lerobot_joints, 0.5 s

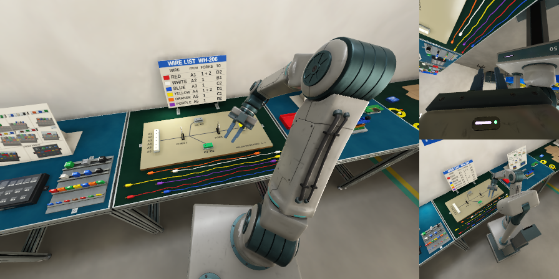R joints 24 28 24 109 21 84 19, 407 76 1108, -56 51 -65, -53 -83 -19, 24. Torso joints 600. Base. Camera -1 152 1605, 62 2 -78, 3 -100 0
{"j1.pos": 23.6, "j2.pos": 27.6, "j3.pos": 24.0, "j4.pos": 109.3, "j5.pos": 21.0, "j6.pos": 83.7, "j7.pos": 19.4, "grip.pos": 22, "t1.pos": 600.1, "forward.pos": 0.0, "left.pos": 0.0, "turn_left.pos": 0.0}

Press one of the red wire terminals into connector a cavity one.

{"j1.pos": 14.8, "j2.pos": 34.6, "j3.pos": 25.9, "j4.pos": 112.7, "j5.pos": 37.6, "j6.pos": 70.0, "j7.pos": 31.4, "grip.pos": 20, "t1.pos": 600.0, "forward.pos": 0.0, "left.pos": 0.0, "turn_left.pos": 0.0}
